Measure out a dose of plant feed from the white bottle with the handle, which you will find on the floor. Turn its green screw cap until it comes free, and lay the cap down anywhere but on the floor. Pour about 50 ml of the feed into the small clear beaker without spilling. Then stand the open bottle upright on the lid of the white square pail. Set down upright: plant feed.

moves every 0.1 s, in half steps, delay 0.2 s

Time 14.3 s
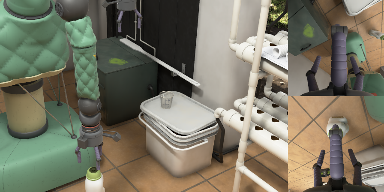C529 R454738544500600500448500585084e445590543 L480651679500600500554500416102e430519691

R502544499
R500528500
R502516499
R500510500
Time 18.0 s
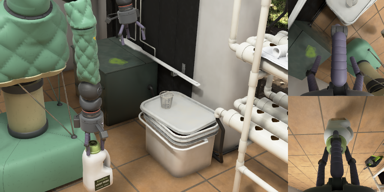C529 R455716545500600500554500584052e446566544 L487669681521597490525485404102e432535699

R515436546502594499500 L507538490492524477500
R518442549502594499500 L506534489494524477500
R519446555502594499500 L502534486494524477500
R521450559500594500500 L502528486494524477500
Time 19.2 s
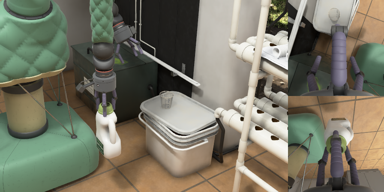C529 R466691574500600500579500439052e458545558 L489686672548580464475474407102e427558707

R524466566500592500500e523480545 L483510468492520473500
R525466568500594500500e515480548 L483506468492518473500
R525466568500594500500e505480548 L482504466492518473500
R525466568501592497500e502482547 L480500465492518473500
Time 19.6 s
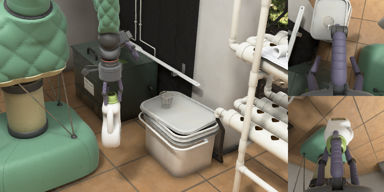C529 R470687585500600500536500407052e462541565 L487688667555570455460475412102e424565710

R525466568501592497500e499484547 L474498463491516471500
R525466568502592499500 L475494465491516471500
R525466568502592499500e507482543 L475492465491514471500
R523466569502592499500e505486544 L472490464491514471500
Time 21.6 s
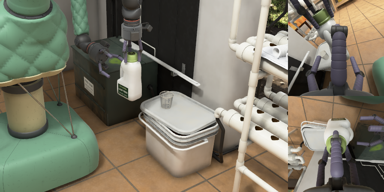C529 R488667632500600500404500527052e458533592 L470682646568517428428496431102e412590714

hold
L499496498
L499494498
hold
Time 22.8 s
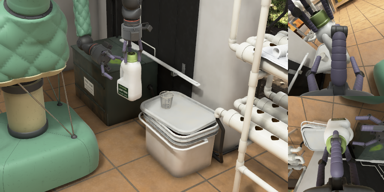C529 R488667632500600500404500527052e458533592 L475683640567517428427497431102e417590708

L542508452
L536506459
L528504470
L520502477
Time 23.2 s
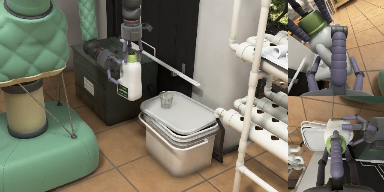C529 R488667632500600500404500527052e458533592 L482685631567517428427497432102e423592699

L513500485
L508500490
hold
hold
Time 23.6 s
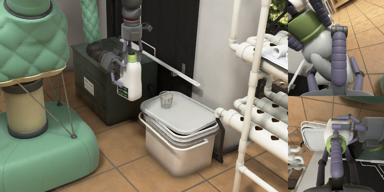C529 R488667632500600500404500527052e458533592 L485686628567517428427497431102e425593695

hold
L498496501500500500460
L498496501500500500460
L498496501500500500460
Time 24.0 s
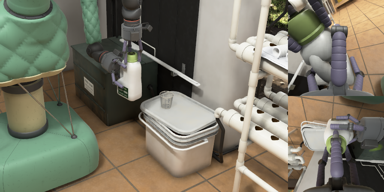C529 R488667632500600500404500527052e458533592 L486686628567517428427497431102e426593695

hold
L497498497500500500490
L498498496500502500490
L498498496500502500490
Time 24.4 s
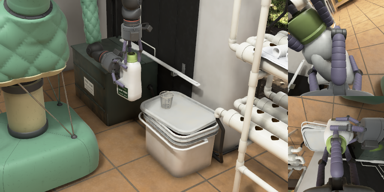C529 R487667631500600499404500528052e458534592 L486686628568517429428497431094e426593695

hold
hold
hold
hold
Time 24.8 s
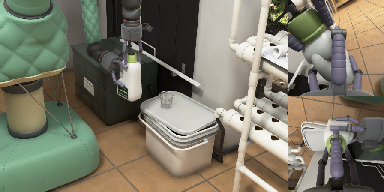C529 R487667631500600499404500528052e458534592 L486686628568517428428497431094e426593695

hold
R499494503502482499500
R499494503502464499500
R498494501502438499500 L496498495
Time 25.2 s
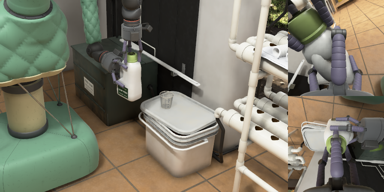C529 R488667632500600499404500527052e458534592 L486686628568517429428497430094e426593695

R498494501500414500500
R499492503500392500500 L496496495503508501500
R499492503500376500500e535484510
R501492502500368500500e540482510
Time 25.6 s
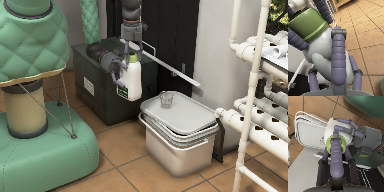C529 R487667631500600500401500484052e460532592 L486686628568517429428496430094e425593695

R501494502500368500500 L498498496502504499500
R501494502500368500500 L498498496502504499500
R501494502500366500500
R499494503500366500500 L497498497502504499500
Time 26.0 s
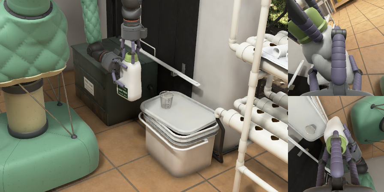C529 R487666631500600500448500415052e466529594 L486686628566517427426496432094e426593695

R499494503500366500500
R499494503500366500500 L497498497502504499500
R501492502500366500500
R501492502500366500500 L497498497502504499500
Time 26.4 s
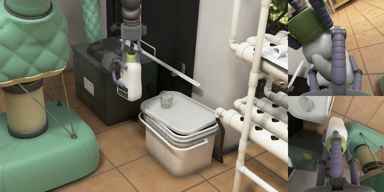C529 R487666631500600500514500401052e471527595 L486686629565517426426496433094e426593696

R501492502500366500500
R501492502500366500500
R501494502500366500500 L496498495502504499500
R501494502500366500500
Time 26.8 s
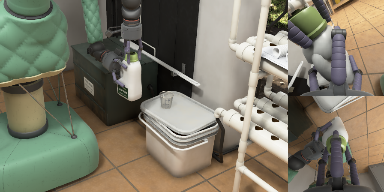C529 R487666631500600500580500440052e476526596 L486686629564517425425496434094e426593696

R501492502500368500500
R499492503500368500500 L496498495502504499500
R499492503500366500500
R500494504500366500500
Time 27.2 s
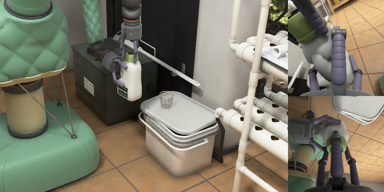C529 R487666631500600500599500513052e480525598 L486686629563517425424496435094e426593696

R499494503502366499500 L496498495502504499500
R499494503502366499500
R499492503502366499500 L496498495
R499494503500366500500
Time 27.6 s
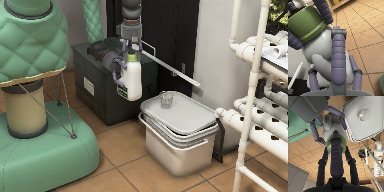C529 R487666631500600500561500580052e483524599 L486686629562517424423497436094e426593696

R499494503500366500500 L497498497502504499500
R499494503500366500500
R499492503502366499500 L497498497502504499500
R499492503500366500500
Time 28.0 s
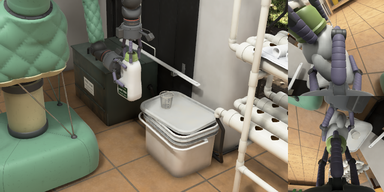C529 R487666631500600500487501599052e486523600 L486686629562517423422497437094e426593696

R499494503500368500500 L496498495500504500500
R499494503500368500500
R499494503500370500500
R499492503502388499500 L497498497502502499500
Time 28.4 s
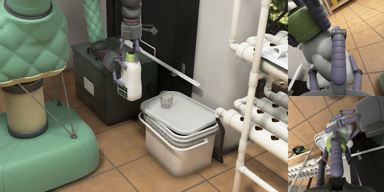C529 R487666631500600499421501561052e487523600 L485686629560517422421496438094e426593696

R499492503502414499500
R501488502502448499500
R500484500
R498486501500492500500
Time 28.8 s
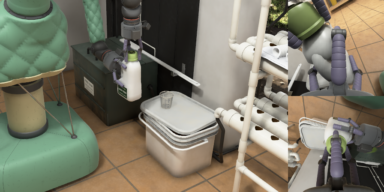C529 R487665632500600500400500510052e488522600 L485686629560517422421496439093e426593696

hold
R498494501
hold
hold
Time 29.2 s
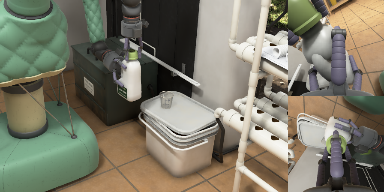C529 R487664632500600500400500506052e487521600 L485686628560517422421496439093e426593696

hold
R500476500500502500500
R502454499500506500500
R508440498500516500500 L497494499502502499500
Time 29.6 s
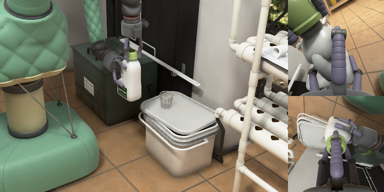C529 R488663632500600500400500506052e487520600 L485686628560517422421496439093e426593696

R509444496500526500500 L498492501500504500500
R516454492500536500500 L495490503500506500500
R522464490500542500500 L489490505499508498500
R532476488500546500500 L485488507499512498500
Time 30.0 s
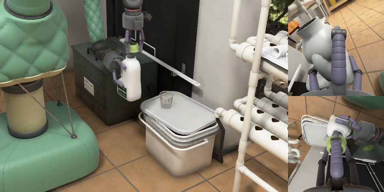C529 R490654631500600500402500519052e484512597 L485685628558518421420497441093e427593697

R538488487500548500500 L484486508500514500500
R546502485500552500500 L482482508500516500500
R552516483500556500500 L480480509500516500500
R557532480500560500500 L480478509499518498500
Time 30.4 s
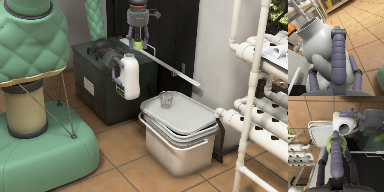C529 R496651629500600500411500546052e484511594 L482684629552518416416497447093e426591699

R562544478500562500500 L478478510499520498500
R570556474499562498500 L476478509499522498500
R572566475499564498500 L474478510500522500500
R574576475499566498500 L474478510500524500500
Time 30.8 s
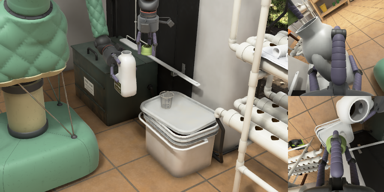C529 R508660625500600500437500578052e489519591 L478681631541517410409497458093e426589702

R576582474499566498500 L475478512500524500500
R578588473499566498500 L475478512499524498500
R576592474499566498500 L473476513499524498500
R572596475501566497500 L473476513499524498500
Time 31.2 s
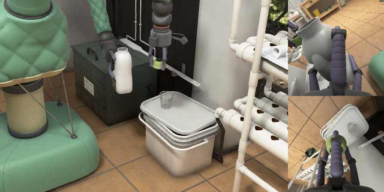C529 R520673621499600500468500595052e495534589 L474678633530517406405496469093e427586704

R571596476501566497500 L472476511500524500500
R565592479501564497500 L474476510499522498500
R561588480499562498500 L476478509500522500500
R553582482499560498500 L476478511499522498500
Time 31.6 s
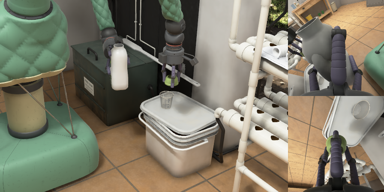C529 R532690617499600500506500600052e499553588 L470674635516517403402497483093e428583705

R548576485499558498500 L478480510500520500500
R538568487499556498500 L479480512499520498500
R533560489499552498500 L478482510500518500500
R524550491499548498500 L480482509499516498500
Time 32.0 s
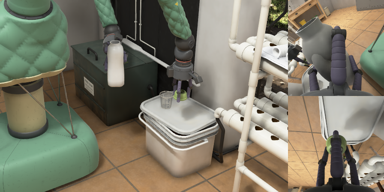C529 R541704614499600500541500591052e499571589 L466672637505517402400497495093e429581706

R519542493501544497500 L484484508500514500500
R512532497501540497500 L485486507499514498500
R507524497499534498500 L487488506500512500500
R504512498500522500500
